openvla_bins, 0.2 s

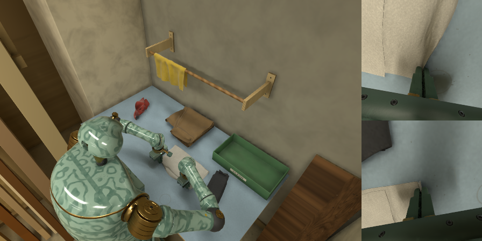R 38 377 1243, 3 71 70, -72 50 -48, 3. L -131 257 1371, 2 70 71, -71 51 -48, 2. Base. Camera 1158, -2 -71 -70

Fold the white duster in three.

130 119 123 128 128 128 7 130 119 122 128 128 128 6 128 128 128
